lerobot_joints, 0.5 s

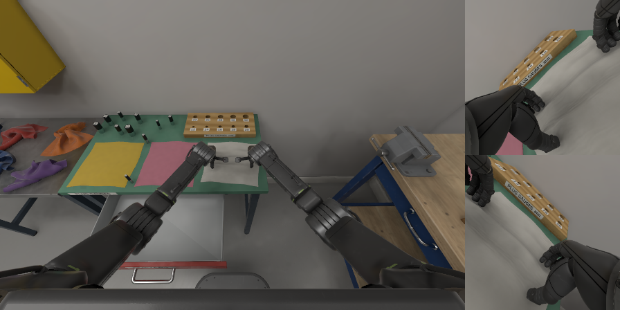R joints 34 10 -43 65 6 -57 40, 610 -85 833, 0 0 -100, 100 1 0, 49, tips 12 10 104, 18 71 106, 3 70 105, -10 71 102, -23 73 92. L joints 32 8 -38 66 3 -57 37, 611 91 833, 1 0 -100, -100 -1 -1, 53, tips 13 -6 105, 17 -72 105, 3 -72 105, -11 -73 102, -23 -74 92. Torso joints 833. Base. Head 0 52. Camera 129 0 1496, 61 0 -79, 0 -100 0
{"right_j1.pos": 34.4, "right_j2.pos": 9.8, "right_j3.pos": -43.4, "right_j4.pos": 65.2, "right_j5.pos": 6.4, "right_j6.pos": -56.5, "right_j7.pos": 40.2, "right_grip.pos": 60, "right_thumb_x.pos": 12.2, "right_thumb_y.pos": 9.6, "right_thumb_z.pos": 104.4, "right_index_x.pos": 17.6, "right_index_y.pos": 71.1, "right_index_z.pos": 105.6, "right_middle_x.pos": 3.3, "right_middle_y.pos": 70.4, "right_middle_z.pos": 105.0, "right_ring_x.pos": -10.4, "right_ring_y.pos": 70.5, "right_ring_z.pos": 102.5, "right_little_x.pos": -23.2, "right_little_y.pos": 72.8, "right_little_z.pos": 92.1, "left_j1.pos": 32.0, "left_j2.pos": 7.9, "left_j3.pos": -37.7, "left_j4.pos": 65.6, "left_j5.pos": 3.1, "left_j6.pos": -56.7, "left_j7.pos": 36.8, "left_grip.pos": 66, "left_thumb_x.pos": 12.6, "left_thumb_y.pos": -6.0, "left_thumb_z.pos": 104.5, "left_index_x.pos": 17.5, "left_index_y.pos": -71.9, "left_index_z.pos": 105.4, "left_middle_x.pos": 3.3, "left_middle_y.pos": -71.9, "left_middle_z.pos": 105.4, "left_ring_x.pos": -10.7, "left_ring_y.pos": -72.6, "left_ring_z.pos": 102.3, "left_little_x.pos": -22.7, "left_little_y.pos": -73.8, "left_little_z.pos": 91.8, "t1.pos": 832.8, "forward.pos": 0.0, "left.pos": 0.0, "turn_left.pos": 0.0, "pan.pos": 0.0, "tilt.pos": 52.0}

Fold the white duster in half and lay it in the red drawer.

{"right_j1.pos": 34.6, "right_j2.pos": 9.5, "right_j3.pos": -43.4, "right_j4.pos": 64.3, "right_j5.pos": 6.4, "right_j6.pos": -56.0, "right_j7.pos": 40.1, "right_grip.pos": 61, "right_thumb_x.pos": 12.4, "right_thumb_y.pos": 9.8, "right_thumb_z.pos": 104.3, "right_index_x.pos": 17.6, "right_index_y.pos": 68.9, "right_index_z.pos": 105.5, "right_middle_x.pos": 3.3, "right_middle_y.pos": 68.9, "right_middle_z.pos": 105.0, "right_ring_x.pos": -10.2, "right_ring_y.pos": 69.0, "right_ring_z.pos": 102.4, "right_little_x.pos": -23.3, "right_little_y.pos": 70.9, "right_little_z.pos": 91.6, "left_j1.pos": 32.8, "left_j2.pos": 7.5, "left_j3.pos": -37.6, "left_j4.pos": 63.8, "left_j5.pos": 4.2, "left_j6.pos": -56.7, "left_j7.pos": 36.0, "left_grip.pos": 44, "left_thumb_x.pos": 13.0, "left_thumb_y.pos": -17.9, "left_thumb_z.pos": 103.8, "left_index_x.pos": 17.4, "left_index_y.pos": -63.2, "left_index_z.pos": 104.4, "left_middle_x.pos": 3.3, "left_middle_y.pos": -65.2, "left_middle_z.pos": 104.4, "left_ring_x.pos": -10.7, "left_ring_y.pos": -61.4, "left_ring_z.pos": 102.3, "left_little_x.pos": -23.6, "left_little_y.pos": -63.1, "left_little_z.pos": 91.8, "t1.pos": 832.7, "forward.pos": -0.1, "left.pos": 0.0, "turn_left.pos": 0.0, "pan.pos": -0.1, "tilt.pos": 52.0}
